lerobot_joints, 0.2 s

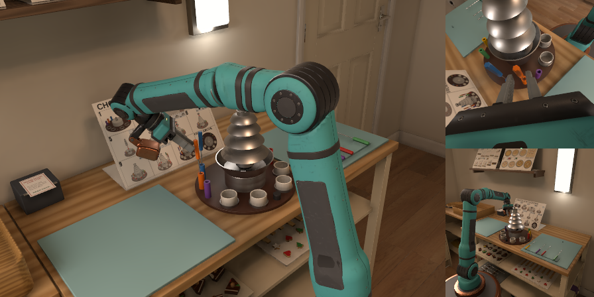R joints 0 9 97 -30 107 -46, 625 -106 166, -52 -48 -70, -70 71 4, 25. Camera -136 676 729, 56 -69 -47, -79 -61 -5
{"j1.pos": -0.1, "j2.pos": 9.2, "j3.pos": 97.4, "j4.pos": -30.2, "j5.pos": 107.4, "j6.pos": -45.8, "grip.pos": 23}

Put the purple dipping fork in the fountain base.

{"j1.pos": 0.0, "j2.pos": 7.2, "j3.pos": 95.3, "j4.pos": -27.6, "j5.pos": 109.7, "j6.pos": -45.7, "grip.pos": 23}
